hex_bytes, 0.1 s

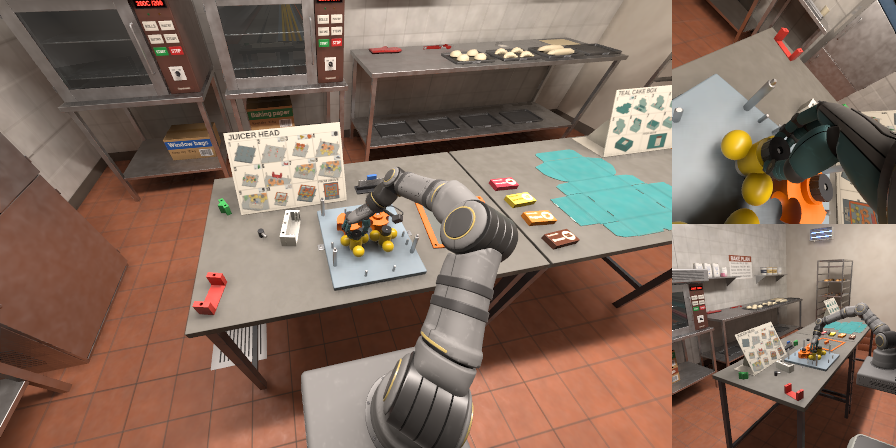R 64 618 534, 1 100 0, -100 1 -9, 24, tips 12 20 104, 18 57 105, 3 56 104. Base. Head -12 47. Camera 713, 0 73 68, 100 0 0

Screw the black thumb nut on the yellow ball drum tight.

800800800803804AA1E377FF80D801800800800800800800800800800800800
